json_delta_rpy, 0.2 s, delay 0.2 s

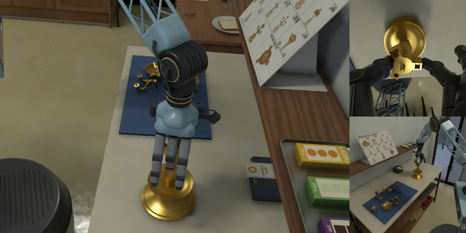R 576 -546 207, 0 0 -100, -47 -88 0, 44, tips 0 -34 175, 30 94 176, 0 33 178, -30 95 176. Camera 301 -1159 906, 31 70 -65, 94 -34 8

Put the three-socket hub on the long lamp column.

{"arm": {"position": {"x": 0.0, "y": -0.2, "z": 1.3}, "grip": 0.32, "thumb": {"thumb_x": 0.0, "thumb_y": -2.4, "thumb_z": 0.2}, "index": {"index_x": 0.0, "index_y": 1.9, "index_z": -0.9}, "ring": {"ring_x": 0.0, "ring_y": 2.3, "ring_z": -1.1}}}
